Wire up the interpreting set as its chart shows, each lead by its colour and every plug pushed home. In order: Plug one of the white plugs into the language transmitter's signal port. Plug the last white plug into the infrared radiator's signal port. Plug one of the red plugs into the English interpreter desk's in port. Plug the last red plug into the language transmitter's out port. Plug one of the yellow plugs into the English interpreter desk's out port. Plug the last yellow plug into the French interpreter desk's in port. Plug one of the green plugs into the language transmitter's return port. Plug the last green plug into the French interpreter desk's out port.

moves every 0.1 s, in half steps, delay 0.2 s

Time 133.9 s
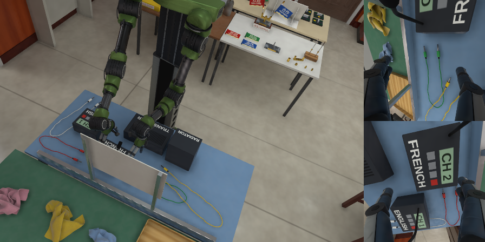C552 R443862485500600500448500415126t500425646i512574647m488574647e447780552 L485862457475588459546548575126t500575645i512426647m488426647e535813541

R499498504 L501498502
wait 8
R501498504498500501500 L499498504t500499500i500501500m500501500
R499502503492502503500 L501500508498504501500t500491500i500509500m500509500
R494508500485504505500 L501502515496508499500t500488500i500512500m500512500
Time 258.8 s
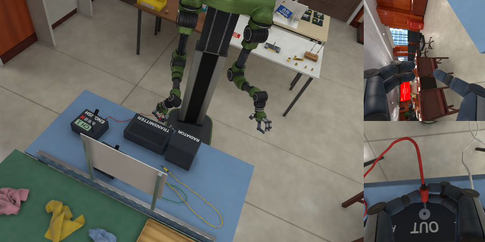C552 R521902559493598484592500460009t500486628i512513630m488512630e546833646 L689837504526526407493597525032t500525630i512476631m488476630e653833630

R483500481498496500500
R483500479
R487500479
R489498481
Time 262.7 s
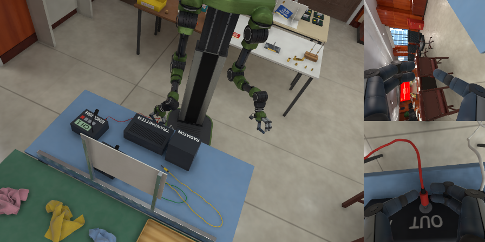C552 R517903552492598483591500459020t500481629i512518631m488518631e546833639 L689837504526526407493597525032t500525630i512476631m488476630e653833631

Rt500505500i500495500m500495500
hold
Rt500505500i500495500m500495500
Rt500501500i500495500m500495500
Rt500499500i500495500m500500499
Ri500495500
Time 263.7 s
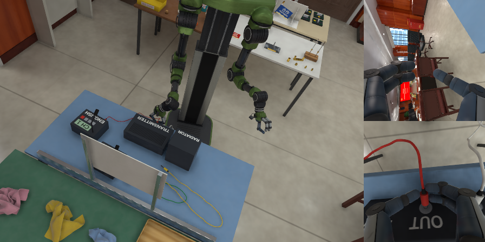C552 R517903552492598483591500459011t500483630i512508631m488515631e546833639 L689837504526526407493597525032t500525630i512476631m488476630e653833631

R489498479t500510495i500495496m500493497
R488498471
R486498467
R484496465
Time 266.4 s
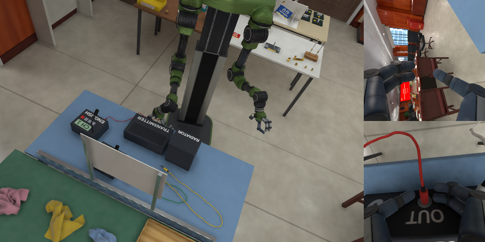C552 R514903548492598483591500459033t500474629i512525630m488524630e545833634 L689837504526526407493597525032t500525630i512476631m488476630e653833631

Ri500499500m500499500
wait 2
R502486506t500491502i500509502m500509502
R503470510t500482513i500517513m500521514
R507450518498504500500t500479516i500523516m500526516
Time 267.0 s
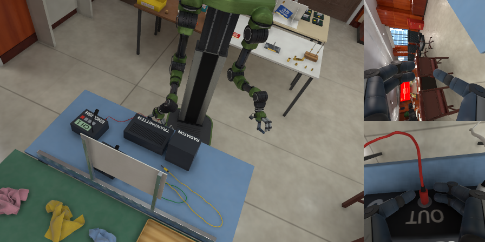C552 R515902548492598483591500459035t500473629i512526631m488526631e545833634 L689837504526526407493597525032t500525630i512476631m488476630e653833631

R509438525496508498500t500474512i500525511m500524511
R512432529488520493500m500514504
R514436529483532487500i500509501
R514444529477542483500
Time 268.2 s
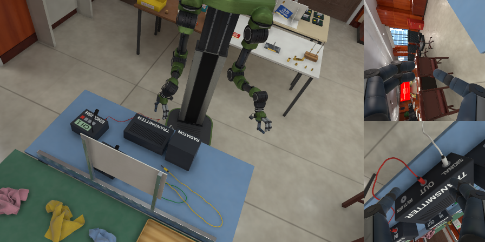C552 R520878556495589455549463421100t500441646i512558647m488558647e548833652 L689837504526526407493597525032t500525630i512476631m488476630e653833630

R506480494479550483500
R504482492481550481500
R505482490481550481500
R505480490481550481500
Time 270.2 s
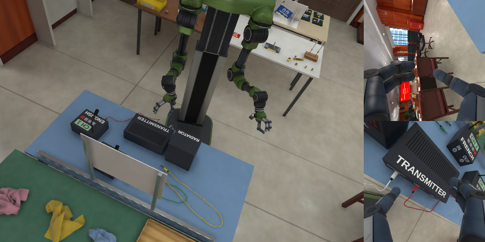C552 R522860544467584456412456483100t500441646i512558647m488558647e547833644 L689837504526526407493597525032t500525630i512476631m488476630e653833630

R497474484496548470500
R497472482498548470500
R497474482498548470500
R497472482500546468500
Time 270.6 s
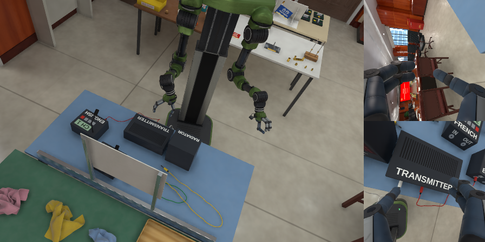C552 R522856541471589464404473511100t500441646i512558647m488558647e545833639 L689837504526526407493597525032t500525630i512476631m488476630e653833631

R497474484500546468500
R495472484500546468500
R495472486500546466500
R495470486500546466500
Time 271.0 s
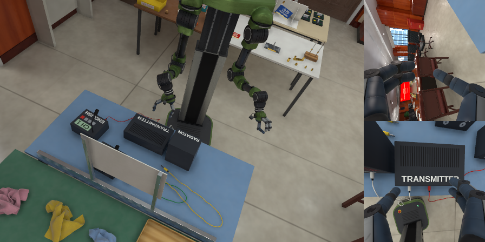C552 R522851537480594472408492539100t500441646i512558647m488558647e543833634 L689837504526526407493597525032t500525630i512476631m488476630e653833631

R495470484500546466500
R493472486500544466500
R495474486500540466500
R495478490500532472500
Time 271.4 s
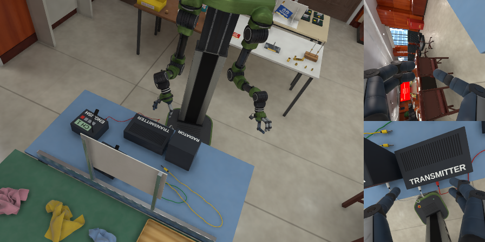C552 R521847534492597476423509563100t500441646i512558647m488558647e541832630 L689837504526526407493597525032t500525630i512476631m488476630e653833631

R496484492501524480500
hold
hold
hold
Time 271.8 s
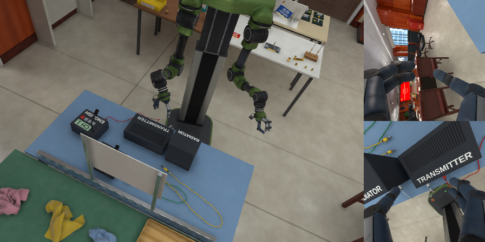C552 R520844532502597477436519574100t500441646i512558647m488558647e540832628 L689837504526526407493597525032t500525630i512476631m488476630e653833631

R500498502498500500500
hold
hold
B501499500
B506496504
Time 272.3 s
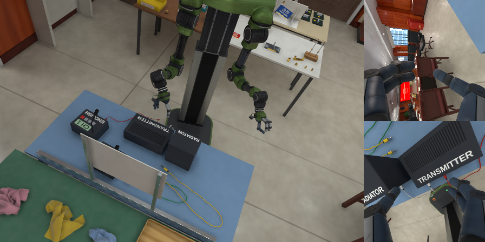C552 R520843532503597476436520574100t500441646i512558647m488558647e540832628 L689837504526526407493597525032t500525630i512476631m488476630e653833631

B515491510
B526484517
B537477523
B546472529
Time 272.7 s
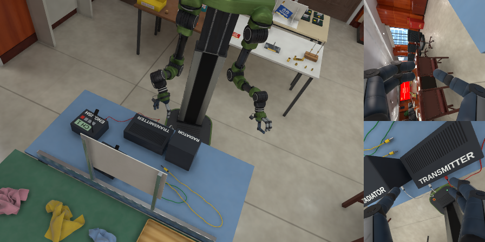C552 R520843528503597476435520573100t500441646i512558647m488558647e536832622 L690837504528526407492597525032t500525630i512476631m488476630e649833627

B552468533
B555466535
B556466536
B556467536
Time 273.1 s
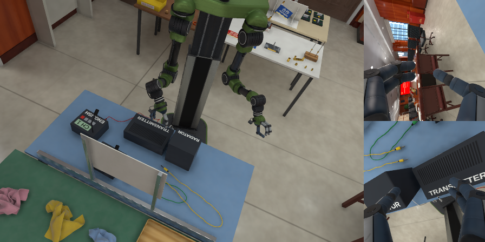C552 R516844503505597477429520567100t500441646i512558647m488558647e524832597 L687837493536526410490597524032t500525630i512476631m488476630e636833612

B552469533
B546472530
B538476525
B529481519
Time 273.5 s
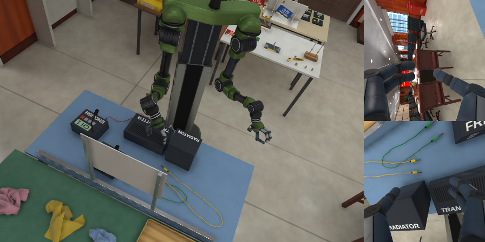C552 R514844474507597478422520560100t500441646i512558647m488558647e514832570 L685837481545526414488597523032t500525630i512476631m488476630e624833596

B518488511
hold
hold
hold
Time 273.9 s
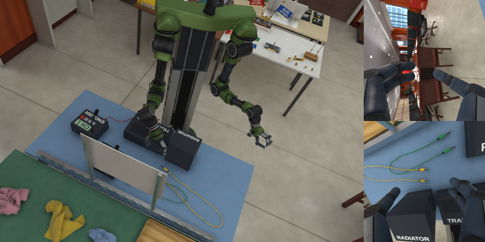C552 R514844460509597478420520556100t500441646i512558647m488558647e510832559 L685837475549526417487597523032t500525630i512476631m488476630e619833590

R503498503
hold
hold
hold
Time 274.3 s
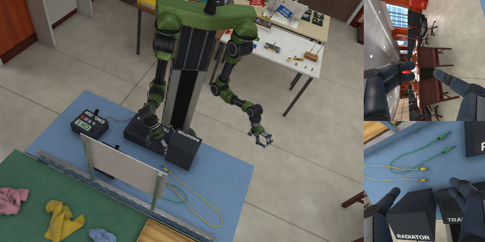C552 R515843462508597478420520556100t500441646i512558647m488558647e510832559 L686837477549526417487597522032t500525630i512476631m488476630e619833590

hold
hold
hold
hold
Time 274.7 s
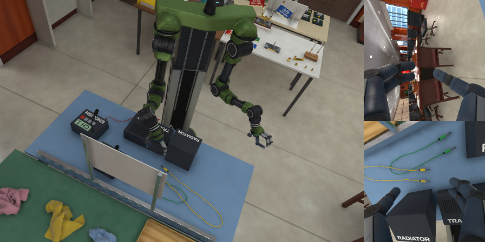C552 R515844461508597478420520556100t500441646i512558647m488558647e510832559 L685837476549526417487597523032t500525630i512476631m488476630e619833589

hold
R508506501503498499500
R519514500506496500500
R536526499513490500500
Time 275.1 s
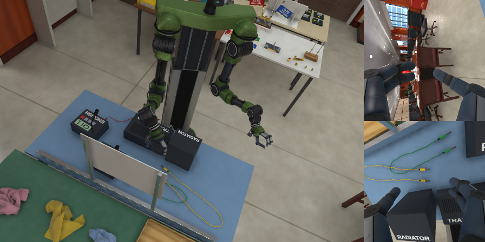C552 R515844461508597478420520556100t500441646i512558647m488558647e510832559 L685837476549526417487597522032t500525630i512476631m488476630e619833589

R552538496519486500500
R569552493527482500500
R582564493532480500500
R590572495534478498500
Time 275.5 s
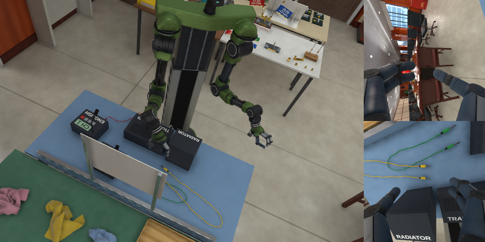C552 R522849461510599487416515553100t500441646i512558647m488558647e511831555 L685837476549526417487597522032t500525630i512476631m488476630e619833589

R591576498534476498500
R587578505532478500500
R578580512528480498500
R560576521521484498500
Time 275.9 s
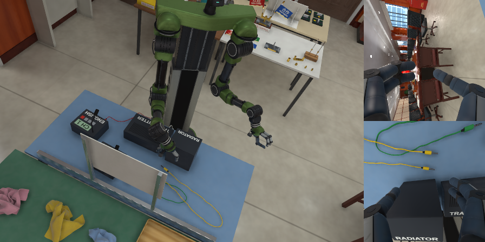C552 R537862460510599509410505543100t500441646i512558647m488558647e514829545 L685837476549526417487597523032t500525630i512476631m488476630e619833589

R545568525515488499500
R526554519509494499500
R513538513504498499500
R503522505
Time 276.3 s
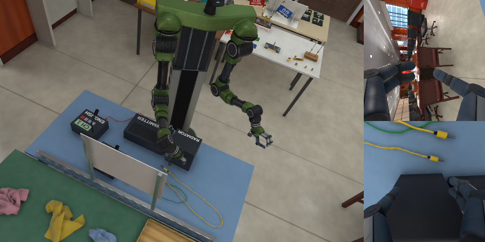C552 R548875463508597523406500535100t500441646i512558647m488558647e516828542 L685837476549526417487597522032t500525630i512476631m488476630e619833589

hold
hold
R499498502
hold
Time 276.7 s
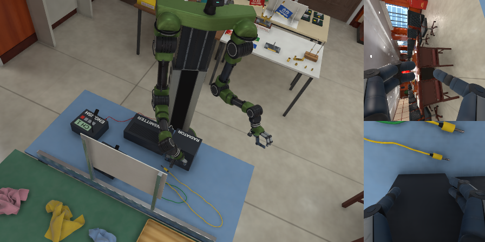C552 R549879464509597524406500534100t500441646i512558647m488558647e517828543 L685837476549526417487597522032t500525630i512476631m488476630e619833589

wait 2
R499510502
R499524502
R499540504
R499548504
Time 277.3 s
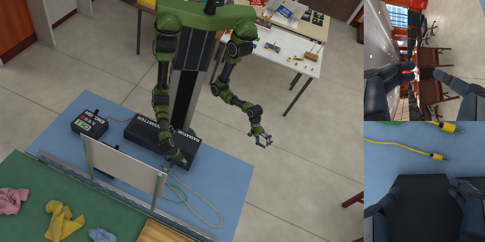C552 R549881464509597524406500534100t500441646i512558647m488558647e516828543 L685837476549526417487597522032t500525630i512476631m488476630e619833589

R499550504
R499550502
R500540506
R503530511
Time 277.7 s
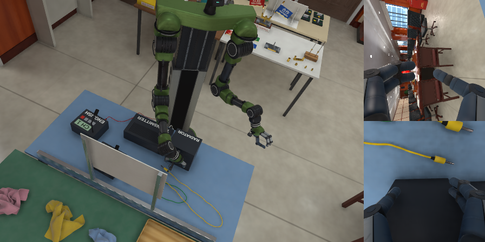C552 R549889465509597525406500534100t500441646i512558647m488558647e517828542 L685837476549526417487597522032t500525630i512476631m488476630e619833589

R507516517
R510508522
R511502525
R510500526
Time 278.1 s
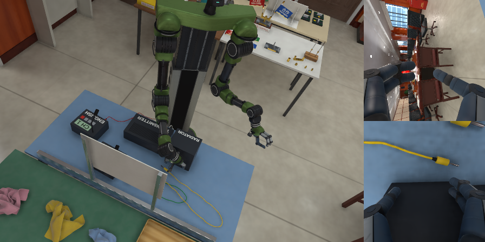C552 R550894467509597524406500534100t500441646i512558647m488558647e517828544 L685837476549526417487597522032t500525630i512476631m488476630e619833589

R512498527
R516498535503500499500
R519500544
R518500548m500499500
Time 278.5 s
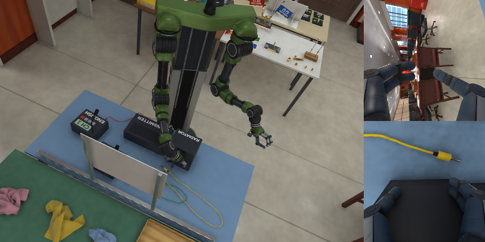C552 R551894469508597523406500534099t500442646i512558647m488559647e517830548 L685837475549526417487597523032t500525630i512476631m488476630e619833589

R516500541m500498500
Rt500498500
Rm500498500
Rt500498499
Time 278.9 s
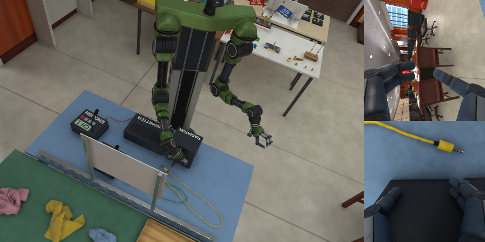C552 R553893473509597523406500535100t500442646i512558647m488559646e516831552 L685837476549526417487597522032t500525630i512476631m488476630e619833590

Rm500497500
Rt500498499
hold
hold
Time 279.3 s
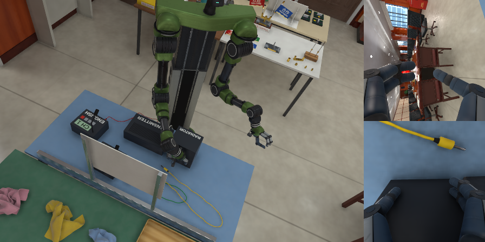C552 R553894474509597524406500534100t500442645i512558647m488559646e517831552 L685837476549526417487597523032t500525630i512476631m488476630e619833590

Rt500497500
R503498509t500506501i500495500m500491501
R498496499t500513501i500489500m500486501
R495488490i500489500
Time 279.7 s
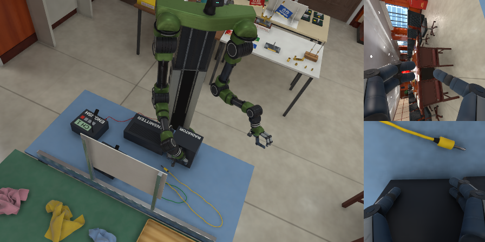C552 R553894474509597524406500534099t500441645i512557647m488559646e517831552 L685837476549526417487597523032t500525630i512476631m488476630e619833590

R492476480500498500500t500512498i500489496m500487500
R490460472497496501500t500511491i500488491m500488493
R488444460495490503500t500512485i500487485m500488487
R491432451490482505500t500511487i500488488m500488486
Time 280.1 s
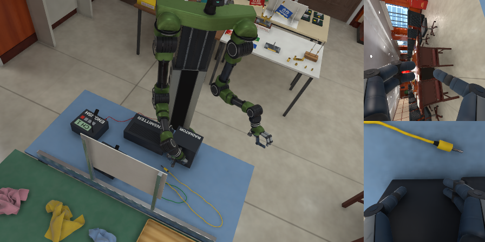C552 R552890471508597524406500533067t500457643i512541643m488543645e517830549 L686837477549526417487597522032t500525630i512476631m488476630e619833590

R494432441483472507500t500511492i500489493m500490491
R499442437479466508500t500509497i500492498m500490496
R504458436479462508500t500502498i500500499m500500499
R507472437479462508500t500502499i500499499m500498499
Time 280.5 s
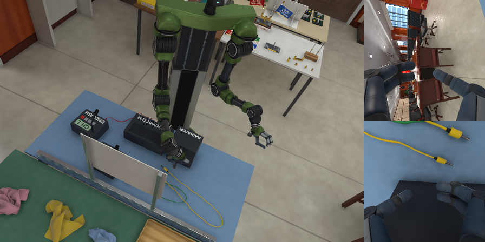C552 R551879461502599516402499519039t500472630i512527631m488528632e518827541 L685837476549526417487597522032t500525630i512476631m488476630e619833589

R509480438476460509500t500503499i500498499m500498499
R509486438476462509500t500507498i500494499m500494498
R511488440477462507500t500509496i500493498m500493497
R509490446479466506500t500500501i500500501m500499500
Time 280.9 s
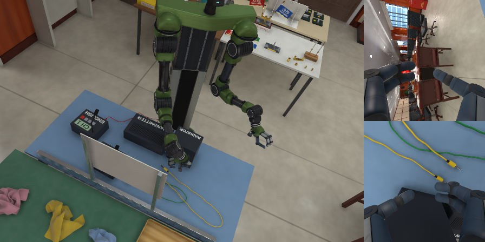C552 R552875449495600502400495496032t500476629i512525630m488525630e521823532 L685837476549526417487597522032t500525630i512476631m488476630e619833589

R507492458484472505500i500502501
R503492472488482505500
Rt500498501i500501500
R499496496
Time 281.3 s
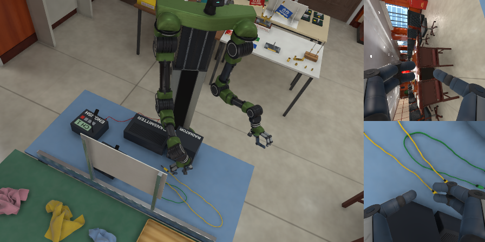C552 R553874440492599491403490479030t500476629i512524630m488524630e523820527 L685837476549526417487597522032t500525630i512476631m488476630e619833590

hold
hold
B500501498
B502504487
B504509469
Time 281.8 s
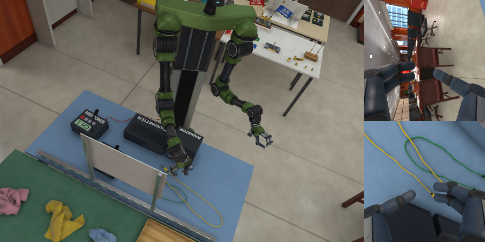C552 R553874440491599489403489478031t500475630i512524630m488524630e523820526 L685837476548526416487597522032t500525630i512476631m488476630e619833589

B506514452
R502500501 B508517441
B509518437
B508518441
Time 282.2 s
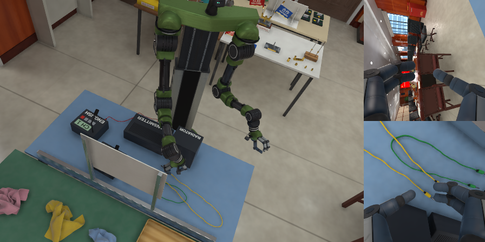C552 R539874440490599490401489490031t500475630i512524630m488524630e520820530 L675837460538526411490597524032t500525630i512476631m488476630e623833581

B506515451
B504509467
hold
hold
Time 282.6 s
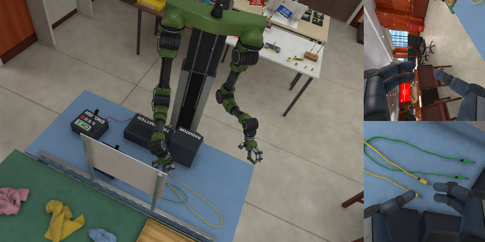C552 R524874443489599492401489505031t500475630i512524630m488524630e517820535 L661838444525526407493597525032t500525630i512476631m488476630e626833571

hold
hold
hold
R502500502
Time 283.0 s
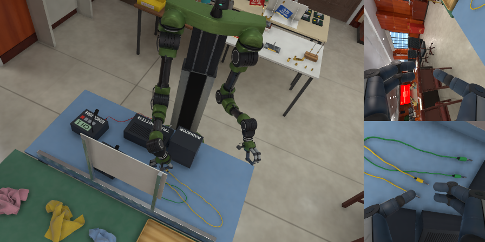C552 R523874444489599492401489505031t500475630i512524630m488524630e516820536 L659837444525526407493597525032t500525630i512476631m488476630e626833571

R504502508500492500500
R505504514498484502500
R511508522496472504500
R515512531496462504500
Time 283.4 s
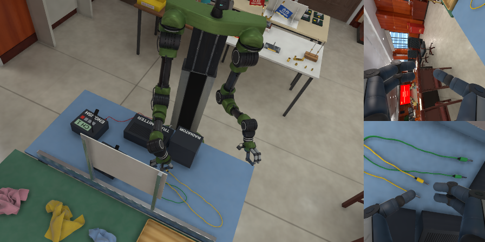C552 R523874444489599491401489501031t500475630i512524630m488524630e517820536 L660837443525526407493597525032t500525630i512476631m488476630e626833571

R519516535496456504500
R519518535498456504500
R519518533496456506500
R519520533498456506500
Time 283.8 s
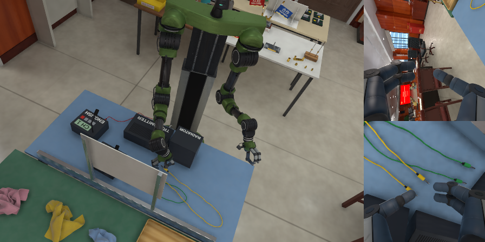C552 R526877449489598486404486478031t500475630i512524630m488524630e518823540 L660837444525526407493597525032t500525630i512476631m488476630e626833571

R519522531498454504500
R519524527498454504500
R521534523500454504500
R523542519502454504500
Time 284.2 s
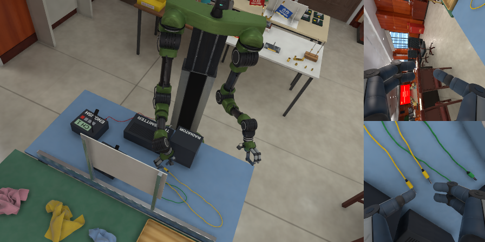C552 R530881454491598481414483452031t500475630i512524630m488524630e519824543 L660837444525526407493597525032t500525630i512476631m488476630e626833571

R525548519508456502500
R527550519514460503500
R525554517524466501500
R520552511530474501500
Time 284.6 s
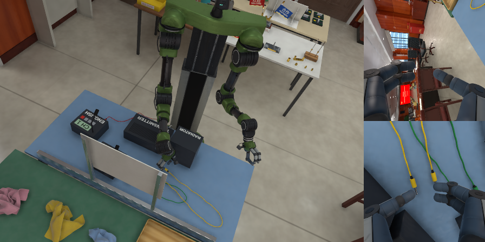C552 R534889458494598483430483431031t500475630i512524630m488524630e521823541 L660837444525526407493597525032t500525630i512476631m488476630e626833571

R512542508528482501500
R506526508522490501500
R502512508514496501500
hold
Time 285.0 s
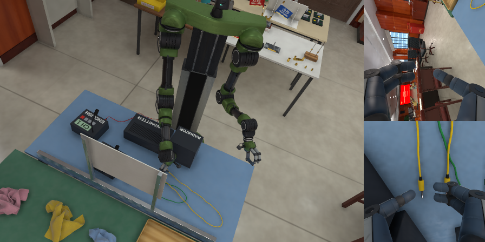C552 R537897459494600498440495420031t500475630i512524630m488524630e523816529 L660837443525526407493597525032t500525630i512476631m488476630e626833571

hold
hold
hold
R498508504498502500500
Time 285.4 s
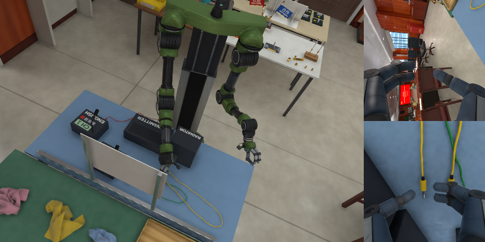C552 R537898460494600501440498420031t500475630i512524630m488524630e523814527 L660837444525526407493597525032t500525630i512476631m488476630e626833571

R496520506498504500500
R496534510498506500500
R496540510500508500500
R496540510
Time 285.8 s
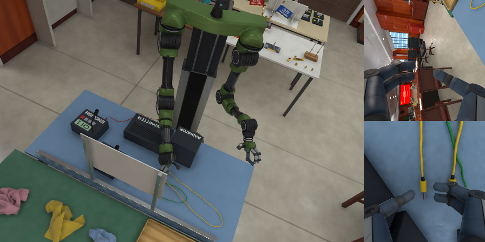C552 R537901461494600501439497421031t500475630i512524630m488524630e523815527 L660837444525526407493597525032t500525630i512476631m488476630e626833571

R498534506
R498528504
R500524504
hold
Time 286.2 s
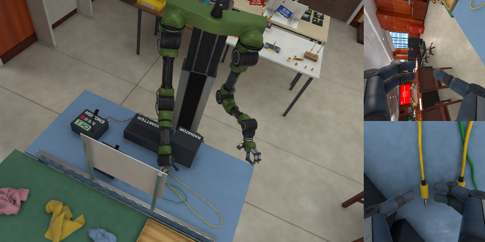C552 R536908461494600501437497423031t500475630i512524630m488524630e523812524 L660837444525526407493597525032t500525630i512476631m488476630e626833571

R500508502
hold
hold
Rt500498502
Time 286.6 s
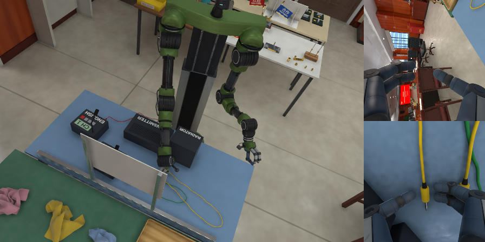C552 R536909462494600501437498423030t500477628i512524630m488524630e523810522 L660837444525526407493597525032t500525630i512476631m488476630e626833571

Rt500502502i500496500m500496500
Rt500503501i500495500
Ri500495500m500495500
Rt500503501i500495500m500495500
Rt500503501i500495500m500495500
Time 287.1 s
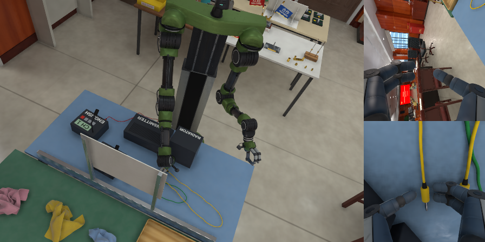C552 R537909462495600502437498423025t500478628i512520630m488521630e523810522 L660837444525526407493597525032t500525630i512476631m488476630e626833571

Ri500495500m500495500
Rt500503502i500495500m500495500
Ri500495500m500495500
Rt500503502i500495500m500495500
